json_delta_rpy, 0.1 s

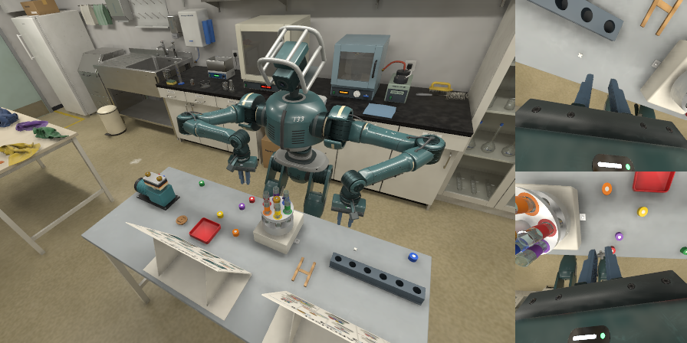R 360 -79 245, 0 -1 -100, 27 -96 1, 15. L 330 341 163, 0 0 -100, 17 -99 0, 28. Base. Camera 1011 416 943, -65 -43 -63, -49 87 -8

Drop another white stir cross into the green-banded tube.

{"right": {"position": {"x": 2.6, "y": 21.5, "z": 7.2}, "grip": 0.11}, "left": {"position": {"x": -5.0, "y": 12.5, "z": -18.0}, "rotation": {"roll": 0.1, "pitch": 0.2, "yaw": 0.6}, "grip": 0.26}}
